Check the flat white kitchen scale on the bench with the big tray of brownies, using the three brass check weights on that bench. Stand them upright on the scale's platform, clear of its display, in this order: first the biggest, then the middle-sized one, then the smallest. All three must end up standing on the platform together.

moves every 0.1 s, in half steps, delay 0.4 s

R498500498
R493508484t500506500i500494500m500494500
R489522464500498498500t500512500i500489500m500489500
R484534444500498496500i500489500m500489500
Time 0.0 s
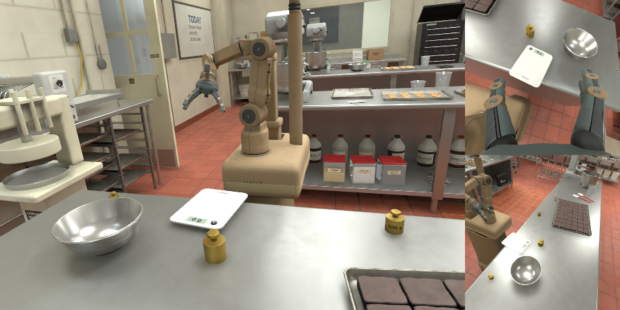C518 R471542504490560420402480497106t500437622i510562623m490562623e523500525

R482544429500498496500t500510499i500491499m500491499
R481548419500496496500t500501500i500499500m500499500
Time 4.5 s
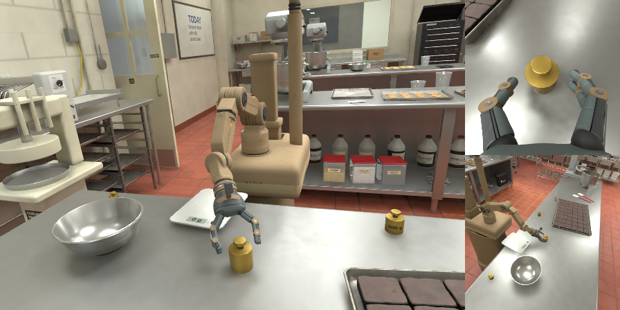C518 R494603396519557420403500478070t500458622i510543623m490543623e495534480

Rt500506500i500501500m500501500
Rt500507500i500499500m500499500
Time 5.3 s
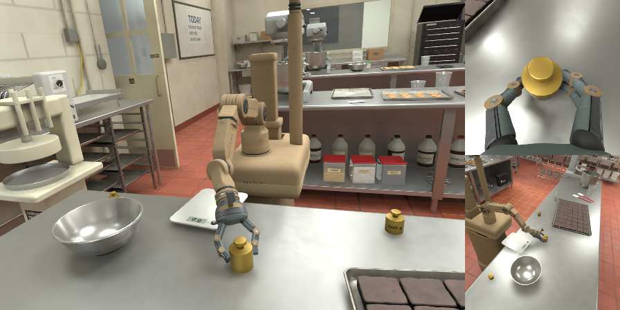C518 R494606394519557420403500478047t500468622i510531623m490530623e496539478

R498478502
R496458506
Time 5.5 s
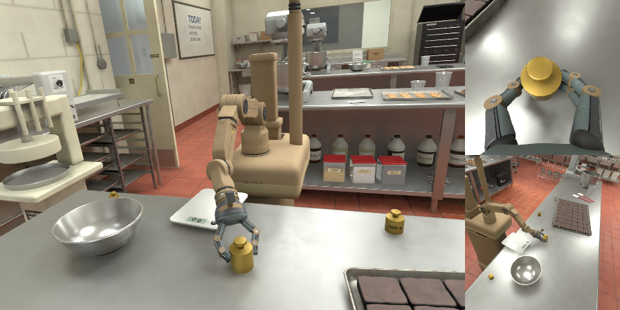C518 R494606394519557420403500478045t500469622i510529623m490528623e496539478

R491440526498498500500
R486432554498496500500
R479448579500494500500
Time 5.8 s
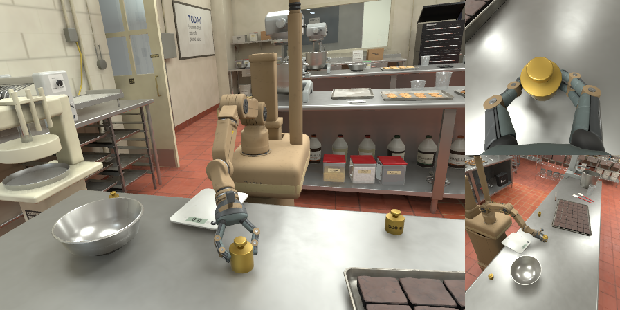C518 R494606394519557420403500478045t500469622i510529623m490528623e496539478

R475470593500492500500
R473486599500492500500
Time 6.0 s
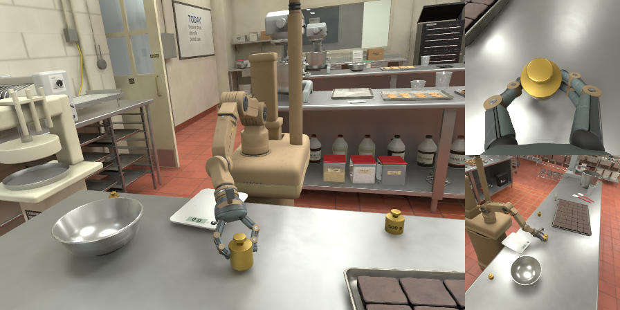C518 R494603394518557420403500478045t500469622i510529623m490528623e496536479

R473492601500492500500
R473494601500490500500
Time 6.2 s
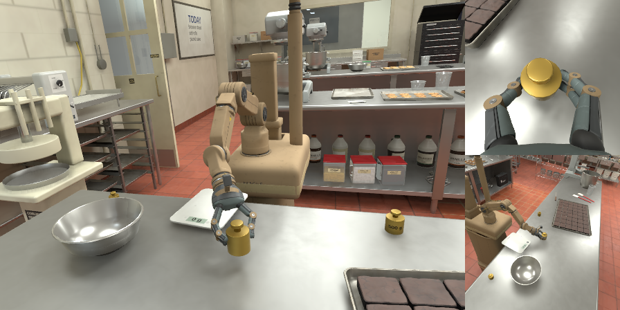C518 R493596400519557420403500476045t500469622i510529623m490528623e495528483

R475496601500490498500
R475496601500490498500
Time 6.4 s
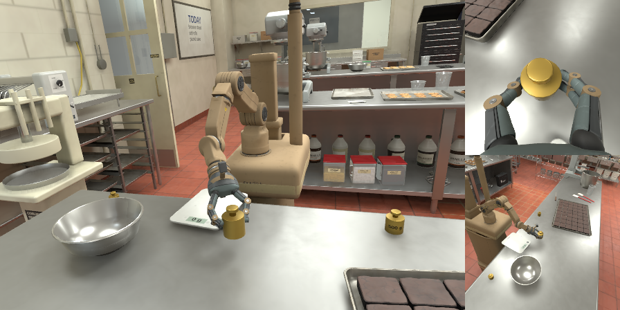C518 R490593410522557421404500474045t500469622i510528623m490528623e493522489

R475496599500492500500
R479500589500494500500
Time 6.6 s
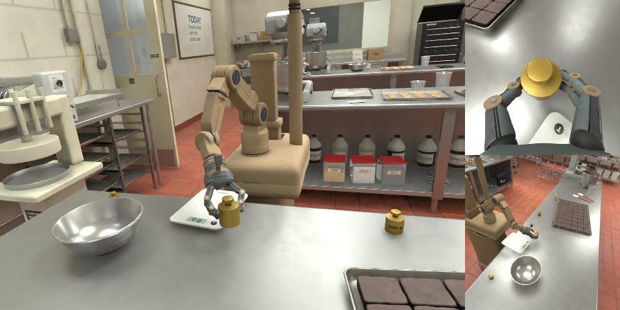C518 R487592421524557421404500471045t500469622i510528623m490528623e491518494

R482504575500494500500
R486510554
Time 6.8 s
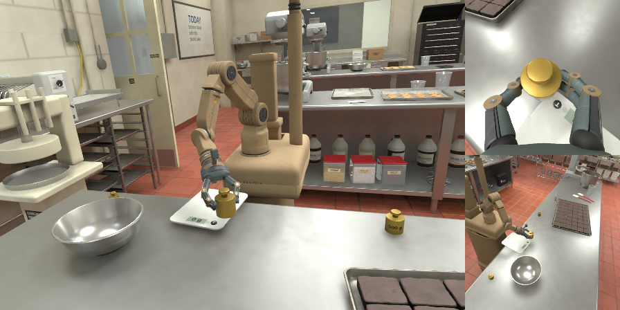C518 R485592432527557422405500467045t500469622i510528623m490528623e488515499

R491512536502496500500
R497508518
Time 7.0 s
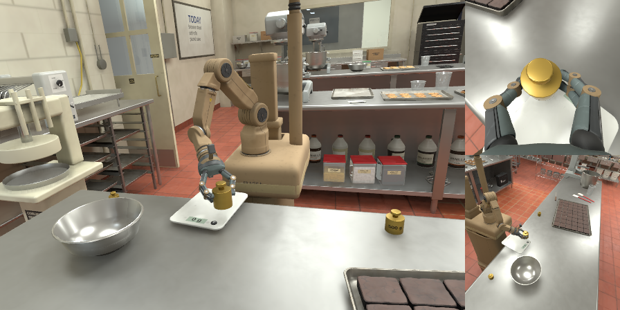C518 R482592443529557423406500465045t500469622i510528623m490528623e485513504

hold
R498498502
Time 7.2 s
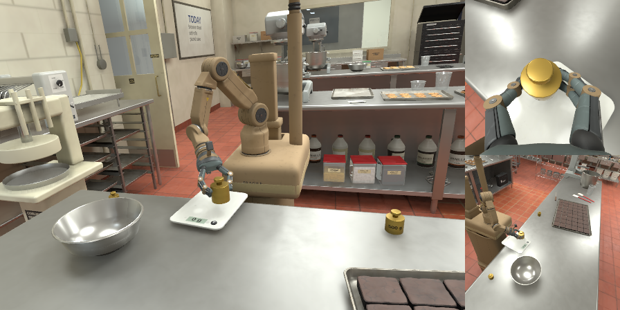C518 R481593451531557423407500463045t500469622i510528623m490528623e482513508

hold
hold
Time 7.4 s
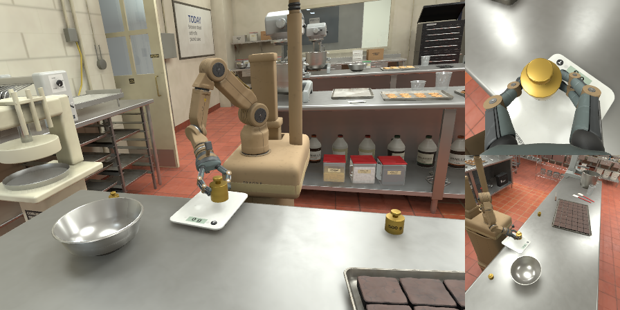C518 R480594455532557424408500461045t500469622i510528623m490528623e480513510

hold
R498508504
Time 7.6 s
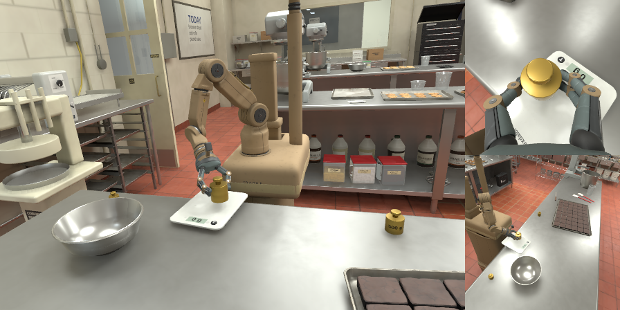C518 R480595456532557424408500461045t500469622i510528623m490528623e480514510

R496522504498500498500
R496524502
R498518500
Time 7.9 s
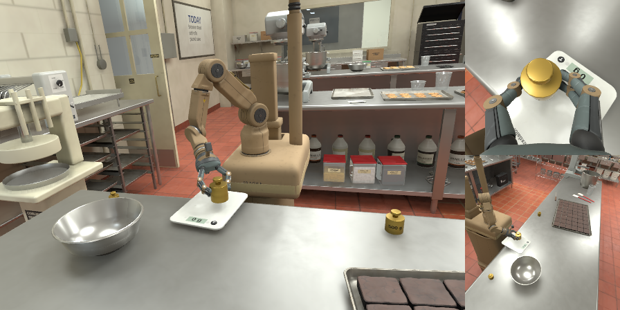C518 R480595456532557425408500461045t500469622i510528623m490528623e480514510

R500512502
R500508502
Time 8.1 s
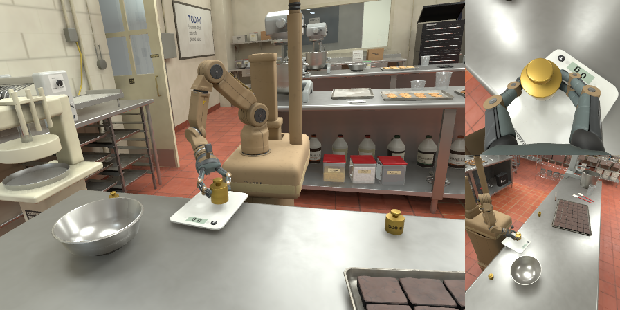C518 R480597456532557424408500461045t500469622i510528623m490528623e479514510

R498502502
hold
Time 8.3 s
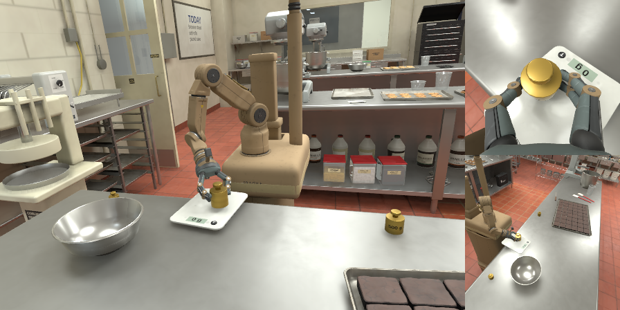C518 R479600456532556424408500461045t500469622i510528623m490528623e476517509

hold
R498502502t500515497i500488498m500488498
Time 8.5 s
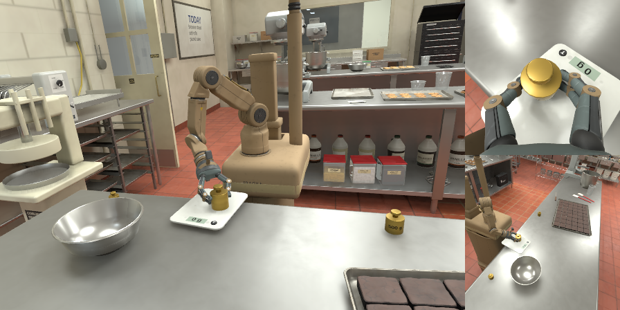C518 R479602456532556424408500461045t500469622i510528623m490528623e475519508

R498500502t500499500i500499500m500499500
Ri500501500m500501500
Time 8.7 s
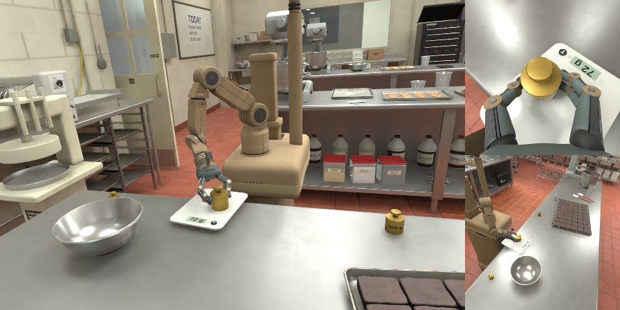C518 R479602456532556424408500461045t500469622i510529623m490528623e475519508

R500500500t500499500i500501500m500502500
Rt500499500i500502500m500502500
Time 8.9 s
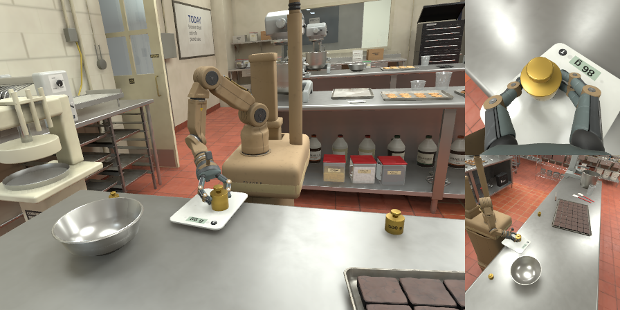C518 R479602456532556424408500461045t500468622i510529623m490528623e475519508

Rt500498500i500502500m500502500
Rt500492500i500510500m500509500
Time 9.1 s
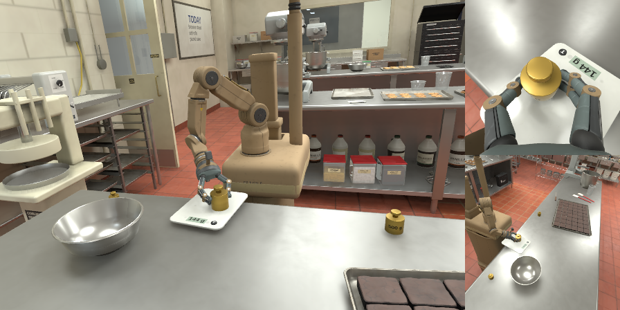C518 R479602456532556424408500461048t500467622i510530623m490529623e475519508

Rt500491500i500511500m500511500
Rt500493500i500509500
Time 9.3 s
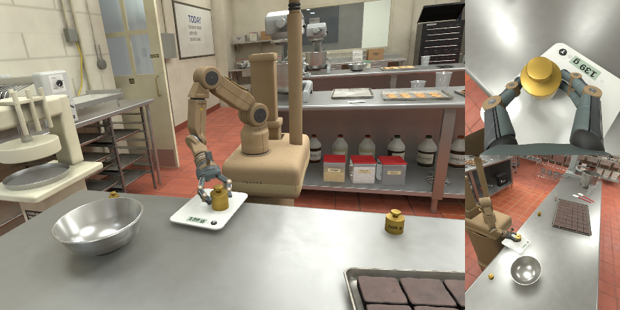C518 R479602456532556424408500461050t500466622i510531623m490530623e475519508

Rt500497500
hold
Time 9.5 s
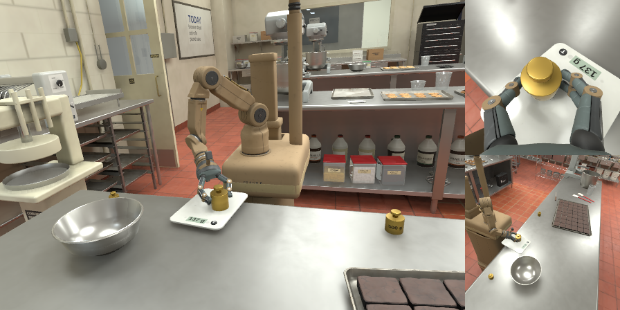C518 R480602456532556424408500461052t500465622i510532623m490531623e475519508

hold
R496482508
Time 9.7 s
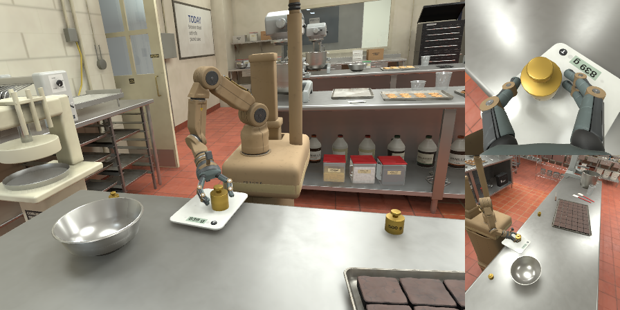C518 R480602456532556424408500461066t500459622i510539624m490538623e475519508

R492462514
R500442506
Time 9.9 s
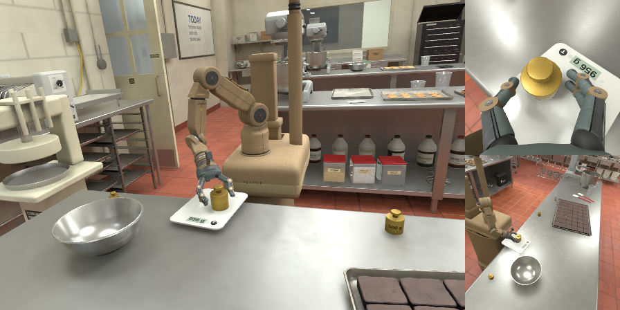C518 R480602456532556424408500461070t500457622i510542623m490541623e475519508

R514432488500498500500
R532452453500496500500
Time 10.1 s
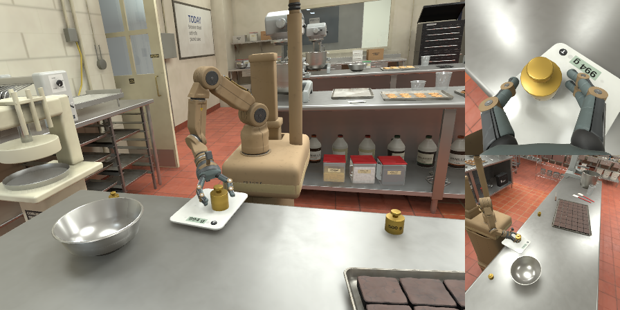C518 R479601456532556424408500461070t500457622i510542623m490541623e475519508

R550478422500492500500
R561492414500492500500
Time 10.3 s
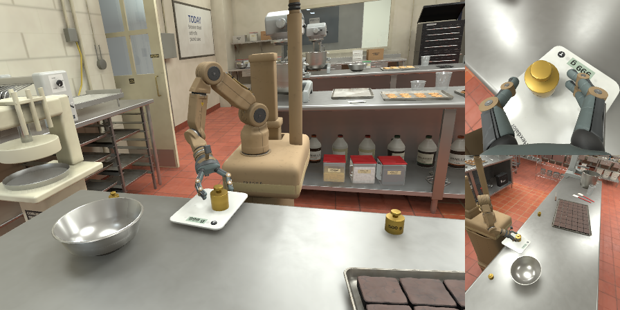C518 R479596458532556424408500461070t500457622i510542623m490542623e477516510

R567498418500492500500
R576500428498490498500
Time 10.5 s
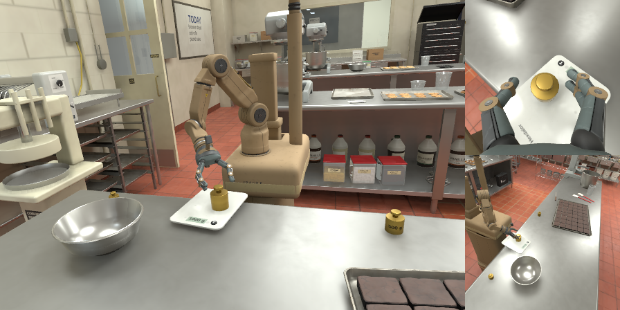C518 R481589455532557424408500460070t500457622i510542623m490542623e483510512

R584500437498490498500
R590500449498490500500
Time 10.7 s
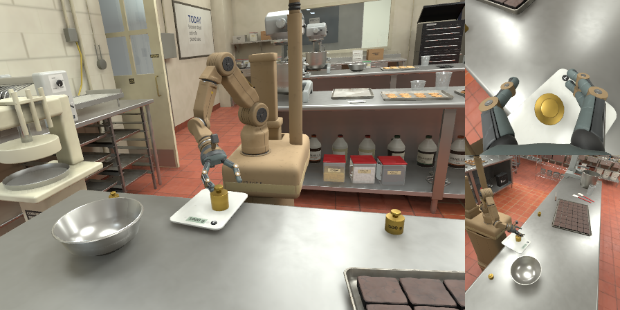C518 R488587446535557426410500457070t500457622i510542623m490542623e487509509

R595502457500488500500
R599502467500488498500
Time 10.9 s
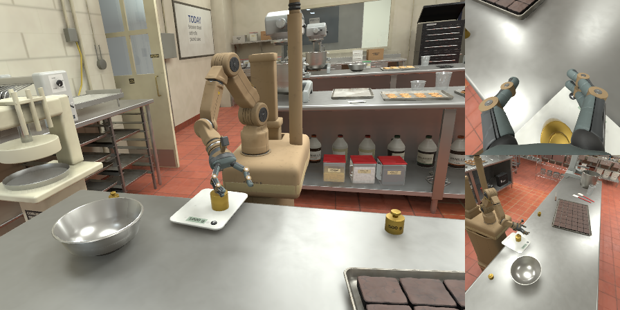C518 R496587437537558427411500455070t500457622i510542623m490542623e491510504

R601500477498488498500
R604500489498488500500
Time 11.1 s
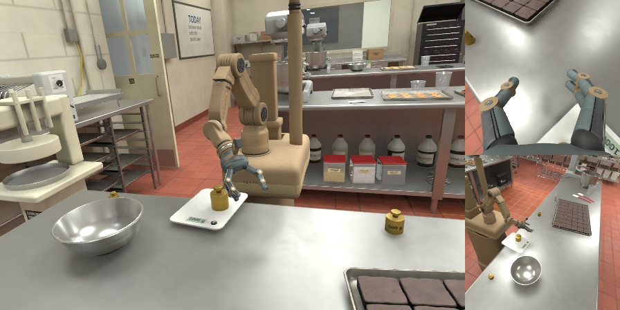C518 R506587431540557428413500451070t500457622i510542623m490542623e495511500

R604502499500488500500
R604502507500488498500
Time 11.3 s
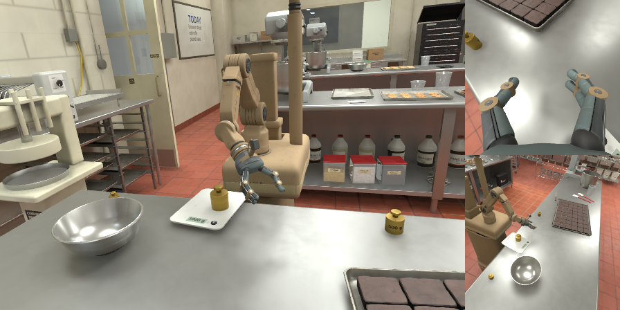C518 R517587426543558431415500447070t500457622i510542623m490542623e500511497

R602502513500488498500
R603504517500490500500
